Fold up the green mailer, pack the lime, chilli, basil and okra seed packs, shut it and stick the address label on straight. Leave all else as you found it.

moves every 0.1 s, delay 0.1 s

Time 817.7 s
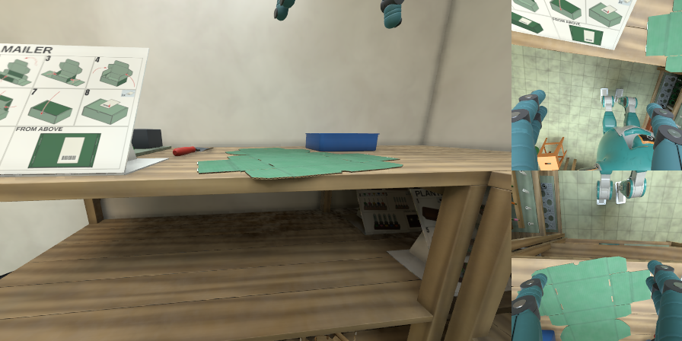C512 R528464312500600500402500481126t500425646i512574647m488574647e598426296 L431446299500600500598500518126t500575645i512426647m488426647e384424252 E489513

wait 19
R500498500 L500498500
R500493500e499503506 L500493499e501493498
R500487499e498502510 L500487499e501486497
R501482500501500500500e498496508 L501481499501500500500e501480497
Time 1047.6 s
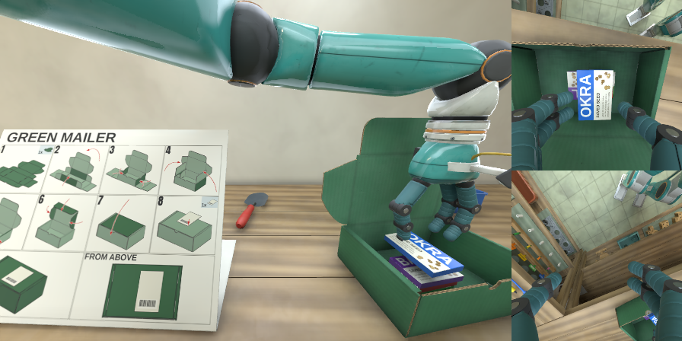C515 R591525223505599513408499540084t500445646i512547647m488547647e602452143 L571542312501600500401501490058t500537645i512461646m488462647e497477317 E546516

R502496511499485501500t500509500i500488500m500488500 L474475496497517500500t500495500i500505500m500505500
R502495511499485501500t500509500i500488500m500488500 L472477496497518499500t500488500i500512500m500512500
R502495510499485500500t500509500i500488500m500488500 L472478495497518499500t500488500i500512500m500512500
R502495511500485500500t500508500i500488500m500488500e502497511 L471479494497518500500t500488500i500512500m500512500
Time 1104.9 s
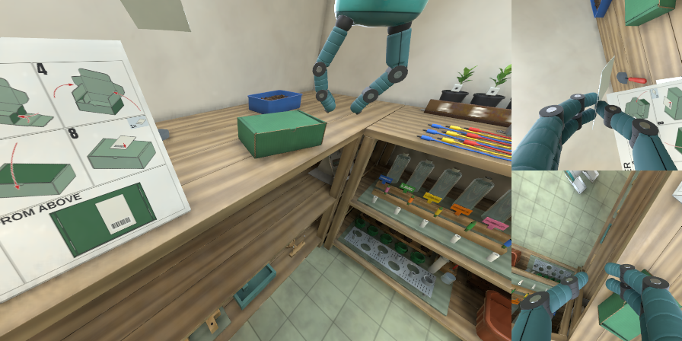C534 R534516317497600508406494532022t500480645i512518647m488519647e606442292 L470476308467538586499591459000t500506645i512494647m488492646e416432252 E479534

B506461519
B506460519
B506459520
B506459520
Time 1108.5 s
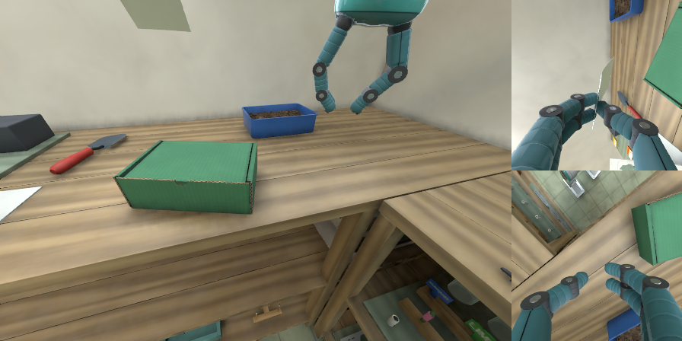C534 R534516317496600508406494532022t500480645i512518647m488519647e607442293 L470476308467538586499591459000t500506645i512494647m488492646e417432253 E479534

B501489505
B501491504
B501493503
B501495503
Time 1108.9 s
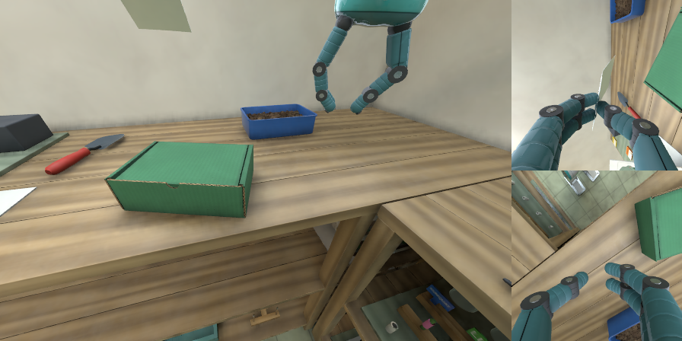C534 R534516317496600508406494532022t500480645i512518647m488519647e607442293 L470476308467538586499591459000t500506645i512495647m488492646e417432253 E479534

B501497502
hold
hold
hold
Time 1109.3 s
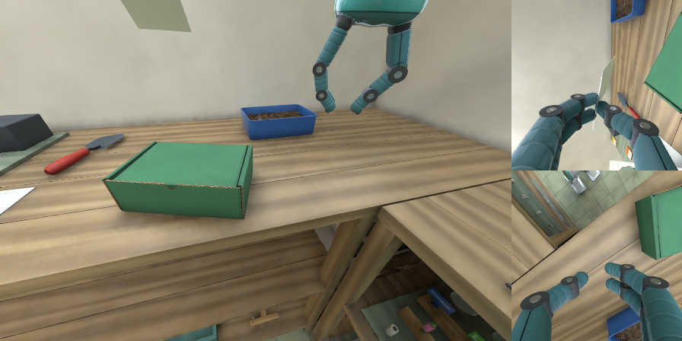C534 R534516317496600508406494532022t500480645i512518647m488519647e607442293 L470476308467538586499591459000t500506645i512495647m488492646e417432253 E479534

L502519504
R497501502 L504539509500501500500
R482505512499500500500 L505549511e509530516
R466507522498500499500 L505548511500501500500e510529514
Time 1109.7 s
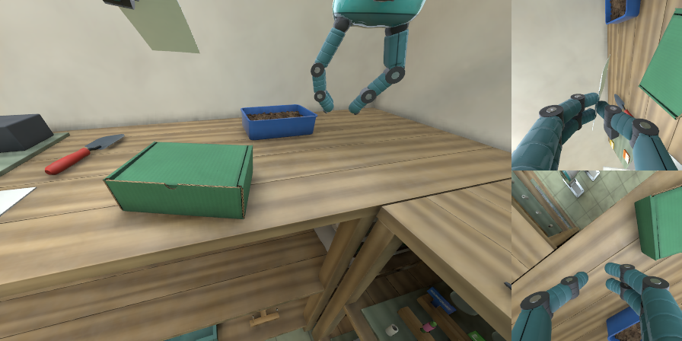C534 R533516318497600508406494532022t500480645i512518647m488519647e607443294 L471487311468538586499591459000t500507645i512495647m488492646e419438256 E479534

R457508527498501499500 L504548511e510530513
R456508527498501499500 L504548511500501500500e510532511
R456509527 L506549510500502500500e510532510
R456509525499500500500 L506546510e510531508
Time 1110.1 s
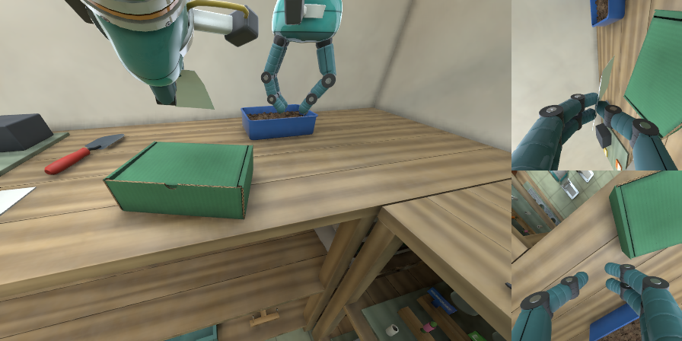C534 R518520328498600505406497533022t500480645i512518647m488519647e589446304 L473505315468538587498591459000t500507645i512495647m488492646e424451262 E479534

R454511522498500500500 L504543509500502499500e509529506
R452510518 L503534507
R451512511499501500500 L502520504
R451513506499501499500
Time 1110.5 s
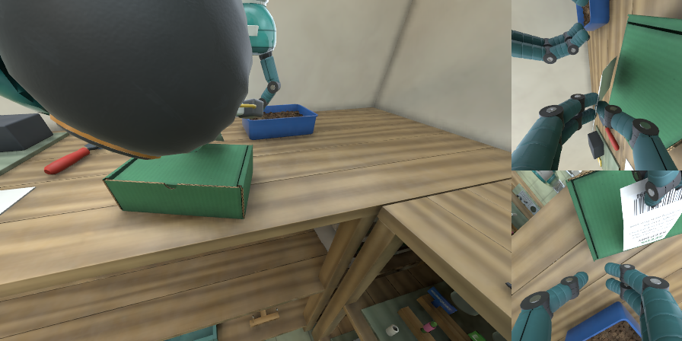C534 R495524338499600502406498534022t500480645i512518647m488519647e567451309 L475524319470538588498591460000t500507645i512495647m488492646e427463264 E479534

R455513502499501499500
R460512499499500500500
R475507499
R492502500500500500500
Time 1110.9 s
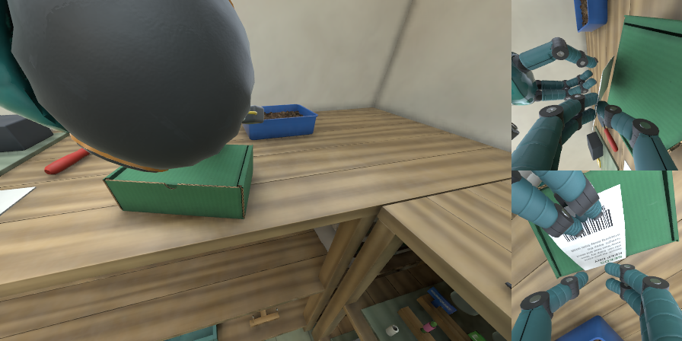C534 R477529339500600500406500534022t500480645i512518647m488519647e546458309 L475525319471538588498591460000t500507645i512495647m488492646e428464264 E479534

hold
R501500500
hold
hold
L499500500
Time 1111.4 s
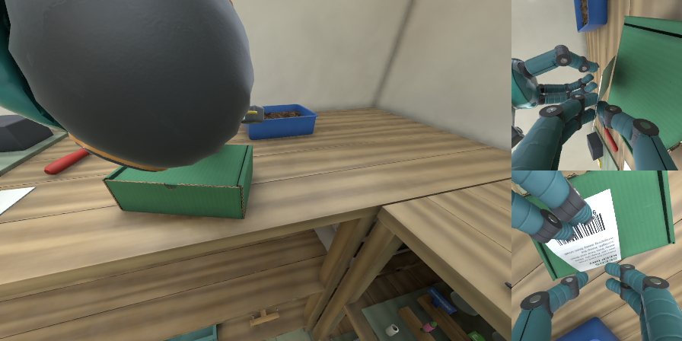C534 R476529339500600500406501534022t500480645i512518647m488519647e543459308 L475525319471538588498591460000t500507645i512495647m488492646e428464264 E479534

L499499500
hold
hold
hold
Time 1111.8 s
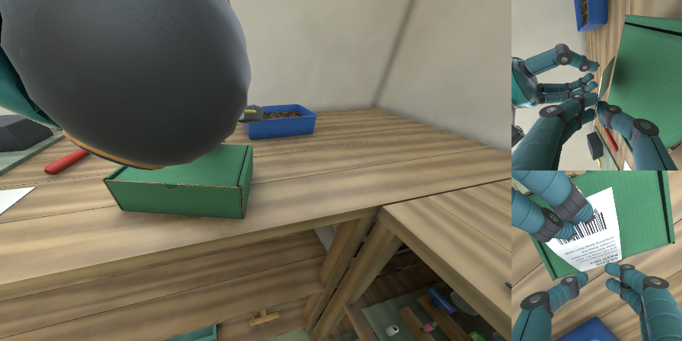C534 R476529339500600500406500534022t500480645i512518647m488519647e543459308 L475524319471538588498591459000t500507645i512495647m488492646e427464264 E479534

L501502499
L502504496
L501510491
L500515487
L499518486e504512500
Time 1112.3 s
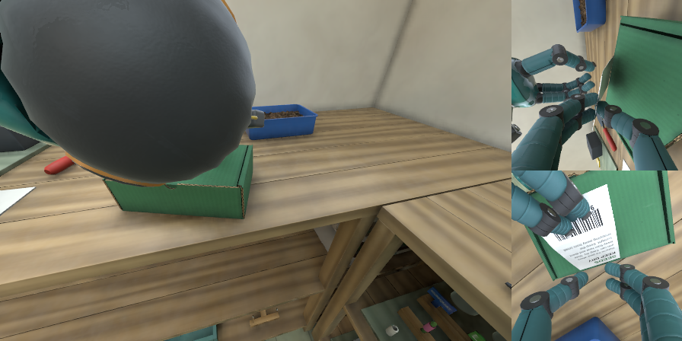C534 R476529339500600500406500534022t500480645i512518647m488519647e543459308 L475526317470538588498591459000t500507645i512495647m488492646e428466264 E479534

L499517488
L500511493
hold
hold
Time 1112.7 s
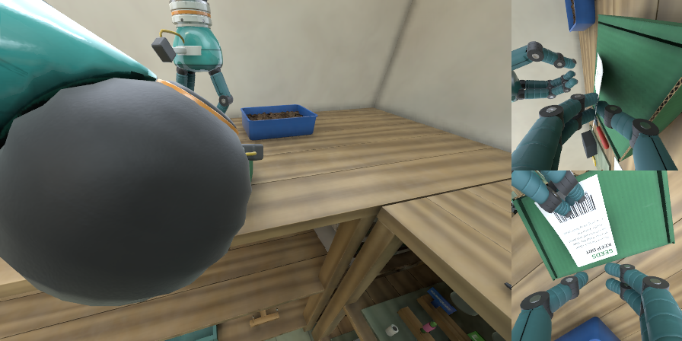C534 R476530339500600500406500534022t500480645i512518647m488519647e543459308 L475533313471538588498591460000t500507645i512495647m488492646e429471264 E479534

hold
R499511493e501501501 L500504498t500485493i500514493m500513493
R498522487500499500500e501506501 L499508496t500477487i500520489m500520489
R498525488 L499508496i500521488
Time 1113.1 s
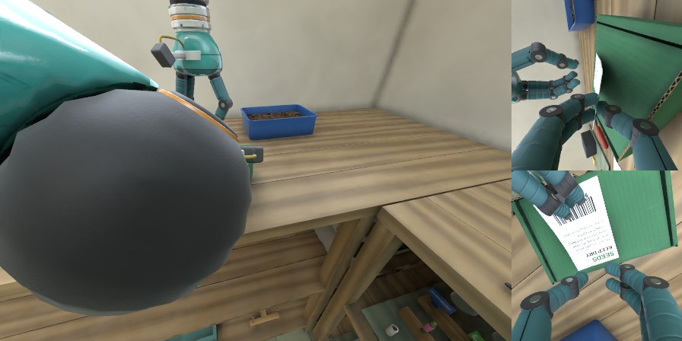C534 R476533337500600500406500534022t500480645i512518647m488519647e543459308 L475534312471538588498591459000t500506645i512495647m488493645e429471264 E479534

R498519492 L500503498t500477486
R500517495
R500514498 L500501500
R500508500i500501500
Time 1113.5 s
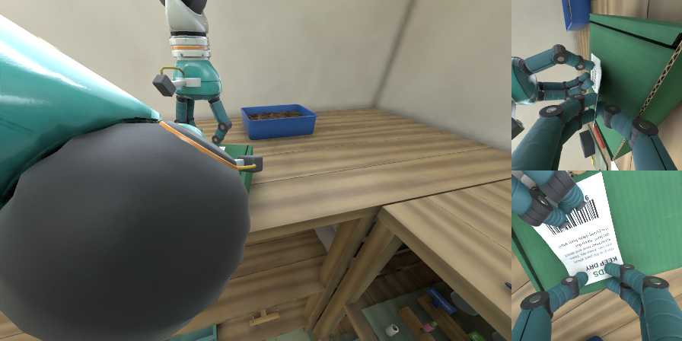C534 R476540334500600500406500534021t500480645i512518647m488519647e543463308 L475536311471538588498591460000t500506645i512495646m488493645e429473264 E479534

Lt500483491i500516492m500515493
Ri500502500 Lt500494498i500506498m500505498
Lt500501500i500499500m500499500
Rm500502501 Lt500502500i500498500m500498500
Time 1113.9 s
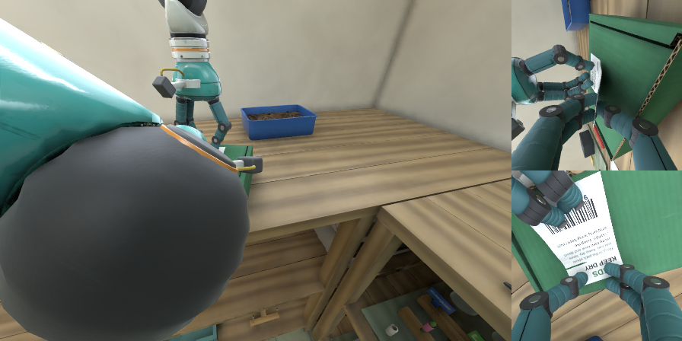C534 R475541334500600500406500534021t500480645i512518646m488518646e543464308 L474536311471538588498591459000t500506645i512494647m488493645e429473265 E479534

Ri500502501 Lt500503500i500497500m500497500
Rt500500501i500502501 Lt500504500i500496500m500496500
Lt500509500i500492500m500493501
Ri500503501m500503501 Lt500509500m500496501
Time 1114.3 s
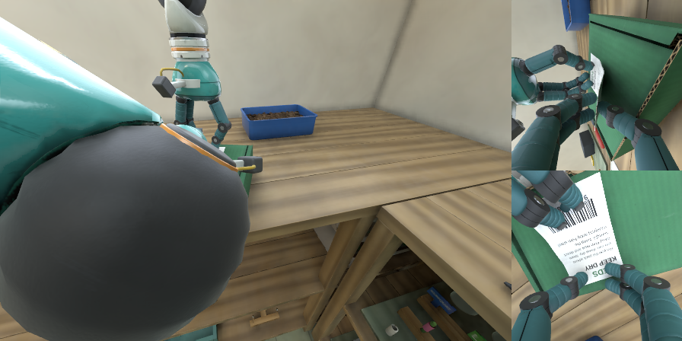C534 R475540334500600500406500534021t500480645i512518646m488518646e543464309 L474536311471538588498591459002t500510645i512491647m488490646e429473265 E479534

Lt500509500m500497501
Rt500499501m500503502
Lt500506501
Ri500503502 L500502500m500499500
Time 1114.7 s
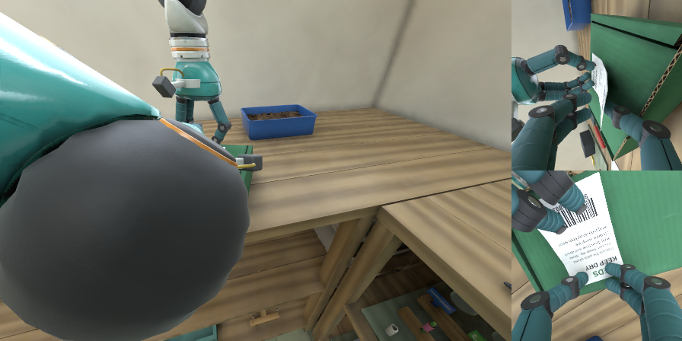C534 R475540334500600500406500534021t500481645i512519646m488519646e543464309 L474536312470538588498591460013t500516645i512485647m488486646e429473265 E479534

L500502500499500500500
L499501500492500500500
L499500500485500499500t500504502
Rm500504501 L499499499482500498500t500502501e490483497
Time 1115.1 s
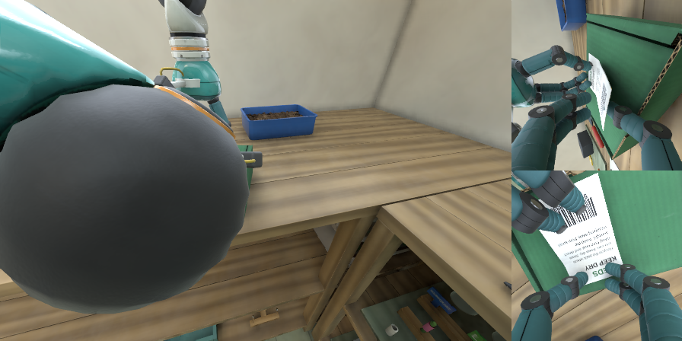C534 R475540334500600500406500534021t500480646i512519647m488518646e543464309 L474536311471545584498588452017t500520645i512485647m488485647e428472264 E479534

Rt500499501 L498499497482500498500
Ri500503501m500505502 L498499495482500498500t500498500
L498500491481500498500t500498500
L499500488482500498500t500498499e492487497
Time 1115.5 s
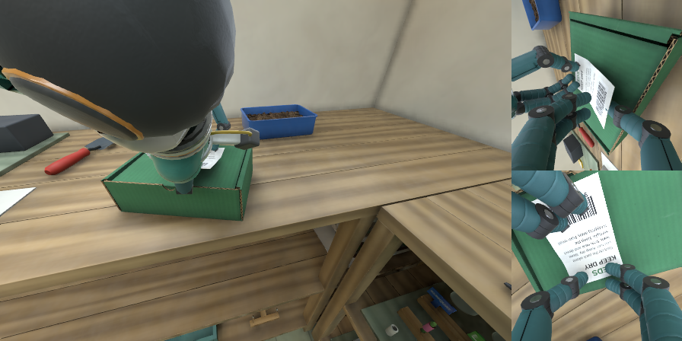C534 R475540334500600500406500534022t500480646i512519647m488519647e543464308 L474536310472566569501572431016t500519646i512485647m488485647e423466263 E479534

R502507501i500501500 L497498486485500498500t500498499
R502499498t500498500 L487489478491500499500
R502490492 L475480471
R499489478t500500499i500499500 L462476479e462477476
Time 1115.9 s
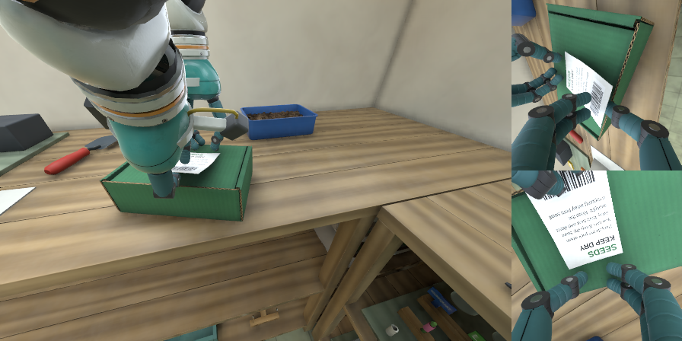C534 R475540333500600500406500534025t500479646i512521647m488521648e543463308 L470534302474578557502559419014t500516646i512485647m488485647e418460260 E479534

R497495469m500498499 L453477490e457475469
R498511477 L449479496e457477463
R500522490m500497498 L452481497e461481462
R500516498m500498499 L470487499
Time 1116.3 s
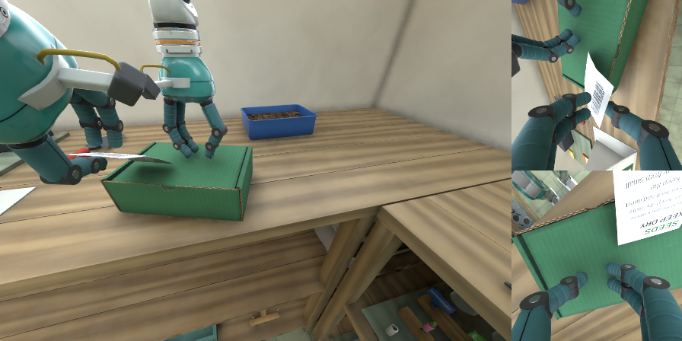C534 R475539323500600500406500534024t500480645i512520647m488521648e545461309 L453525297474578557502559420014t500516646i512485647m488485647e401451248 E479534

R501508499
R502498497 Lt500499500
R502489493
R499487481e501487499
